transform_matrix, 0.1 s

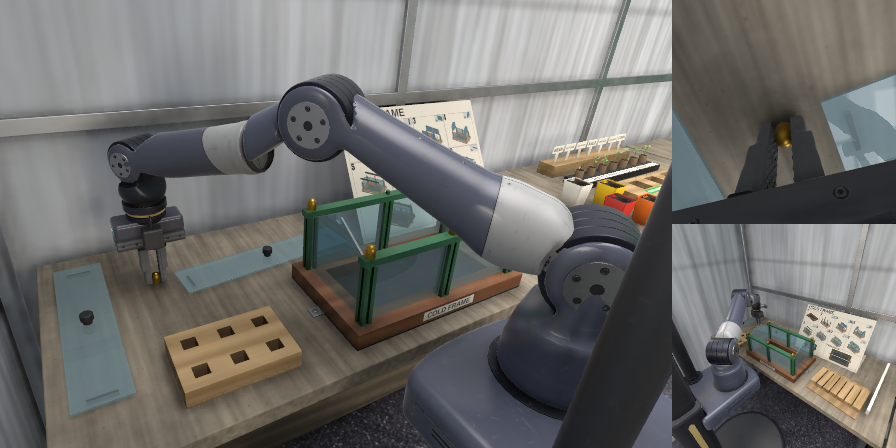R 591 399 22, 0 0 -100, 0 -100 0, 14. Base. Camera -158 504 504, 74 -49 -46, -52 -85 6
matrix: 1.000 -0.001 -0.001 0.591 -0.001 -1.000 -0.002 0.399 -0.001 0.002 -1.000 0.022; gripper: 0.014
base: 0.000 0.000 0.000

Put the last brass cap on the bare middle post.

matrix: 1.000 -0.001 0.001 0.589 -0.001 -1.000 -0.001 0.391 0.001 0.001 -1.000 0.049; gripper: 0.000
